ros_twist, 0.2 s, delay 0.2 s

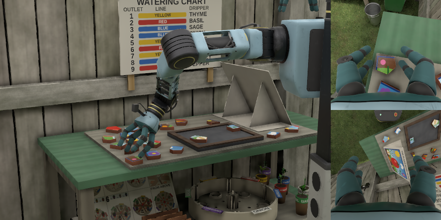R 442 -36 504, 0 0 -100, 0 100 0, 112, tips 19 -66 131, 19 66 131, -19 66 131, -19 -66 131. L 149 635 63, -35 59 -73, 86 51 0, 62, tips 19 39 131, 19 -39 131, -19 -39 131, -19 39 131. Base. Camera -1341 700 545, 97 -12 -23, -12 -99 -1

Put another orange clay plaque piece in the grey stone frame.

right_twist: {linear: {x: 0.000, y: 0.000, z: 0.000}, angular: {x: 0.00, y: 0.00, z: 0.00}}
right_gripper: {position: 0.112}
right_thumb: {thumb_x: 0.000, thumb_y: 0.000, thumb_z: 0.000}
right_index: {index_x: 0.000, index_y: 0.000, index_z: 0.000}
right_middle: {middle_x: 0.000, middle_y: 0.000, middle_z: 0.000}
right_ring: {ring_x: 0.000, ring_y: 0.000, ring_z: 0.000}
left_twist: {linear: {x: -0.001, y: 0.000, z: -0.048}, angular: {x: -0.01, y: 0.00, z: -0.04}}
left_gripper: {position: 0.062}
left_thumb: {thumb_x: 0.000, thumb_y: 0.000, thumb_z: 0.000}
left_index: {index_x: 0.000, index_y: 0.000, index_z: 0.000}
left_middle: {middle_x: 0.000, middle_y: 0.000, middle_z: 0.000}
left_ring: {ring_x: 0.000, ring_y: 0.000, ring_z: 0.000}
cmd_vel: {linear: {x: 0.000, y: 0.000}, angular: {z: 0.00}}
